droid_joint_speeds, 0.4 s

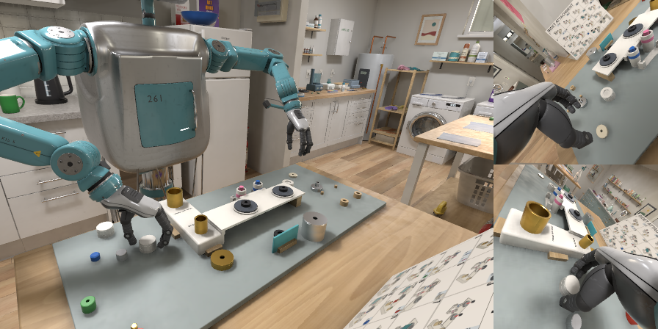R joints 67 68 -95 116 56 -31 15, 410 -233 38, 2 2 -100, 70 71 2, 48, tips 15 15 125, 24 78 126, 6 78 126. L joints 49 89 -66 129 51 -42 41, 397 342 122, 2 0 -100, -97 26 -2, 52, tips 15 -13 124, 24 -80 125, 6 -80 126. Torso joints 372. Base. Camera 898 -439 436, -63 67 -39, 71 70 5

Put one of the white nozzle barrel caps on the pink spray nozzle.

[0.00, 0.00, 0.00, 0.00, 0.00, 0.00, 0.00, 0.65, 0.000, 0.020, 0.000, 0.000, -0.021, 0.000, 0.000, -0.023, 0.000, 0.00, 0.00, 0.00, 0.00, 0.00, 0.00, 0.00, 0.46, 0.000, 0.000, 0.000, 0.000, 0.000, 0.000, 0.000, 0.000, 0.000, 0.000, 0.000, 0.000, 0.000]
